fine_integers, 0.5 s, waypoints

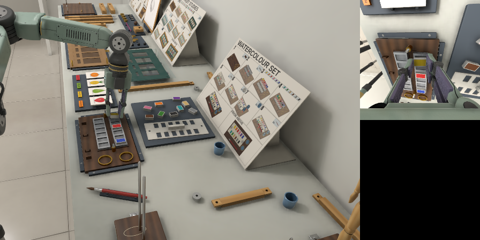R 573 219 52, -16 -14 -98, 99 -3 -15, 29. Base. Camera 460 -692 667, 30 76 -58, 94 -32 7
57253,21920,5206,-22223,-21824,3270,2930,0,0,0

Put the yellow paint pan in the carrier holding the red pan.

57188,21731,4606,-22185,-22014,1384,2454,-52,16,1
